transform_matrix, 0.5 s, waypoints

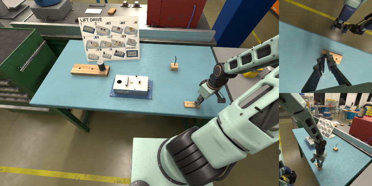R 349 -208 39, 0 0 -100, -53 85 0, 9. Base. Camera -10 137 693, 54 2 -84, 3 -100 0
matrix: -0.849 -0.528 0.002 0.349 -0.528 0.849 0.000 -0.208 -0.002 -0.002 -1.000 0.039; gripper: 0.009
base: 0.000 0.000 0.000

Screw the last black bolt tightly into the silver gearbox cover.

matrix: -0.507 -0.862 0.000 0.357 -0.862 0.507 -0.005 -0.138 0.004 -0.002 -1.000 0.079; gripper: 0.001
base: 0.001 0.000 0.000
